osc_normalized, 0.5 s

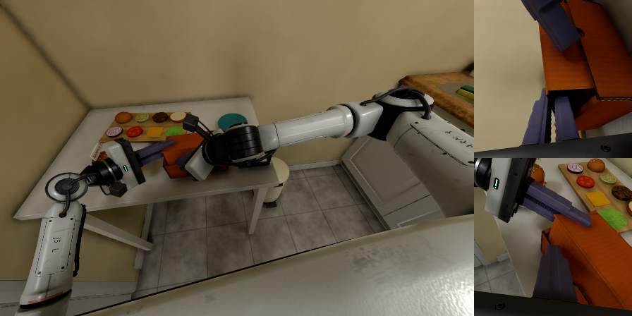R 461 83 974, 47 61 -64, 79 -61 0, 0. L 542 114 969, 60 -75 -27, -37 4 -93, 7. Base. Head -13 52. Camera 143 -17 1353, 61 -14 -78, -22 -97 0

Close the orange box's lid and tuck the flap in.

[0.340, -0.126, 0.223, 0.000, 0.000, 0.000, 1.00, 0.001, 0.005, -0.001, 0.005, -0.008, 0.006, 0.99, 0.000, 0.000, 0.000, 0.000, 0.000]
